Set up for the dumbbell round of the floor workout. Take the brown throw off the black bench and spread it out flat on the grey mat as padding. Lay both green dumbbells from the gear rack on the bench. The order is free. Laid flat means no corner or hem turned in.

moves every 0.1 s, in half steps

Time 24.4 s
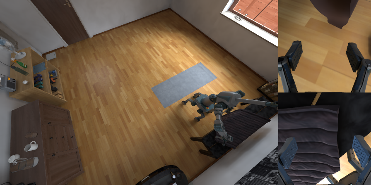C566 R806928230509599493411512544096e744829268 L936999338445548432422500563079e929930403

R438474478494512504500
R428472481494514504500
R420474482494514506500
R417478486494516506500e452510536
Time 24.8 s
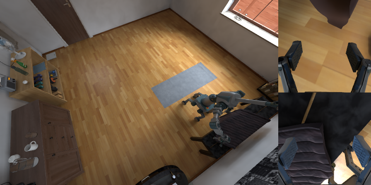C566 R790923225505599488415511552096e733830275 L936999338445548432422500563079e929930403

R417482492494518504500e453516538
R422488500498518502500
R428496507500516502500
R439506512502514500500
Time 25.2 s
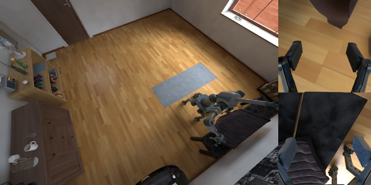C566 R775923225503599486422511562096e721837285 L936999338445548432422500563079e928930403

R455514517504512498500e464560531
R474522522506508498500e474572522
R492526523506504498500e483578513 L500496500
R512528523506500496500e491584509 Le500502494
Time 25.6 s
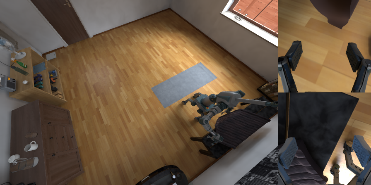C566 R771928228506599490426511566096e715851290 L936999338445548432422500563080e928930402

R530528522506496494500e504594500
R549526518506492494500e513598491
R563518513506488496500e527596480
R571514511504486496500e538586471
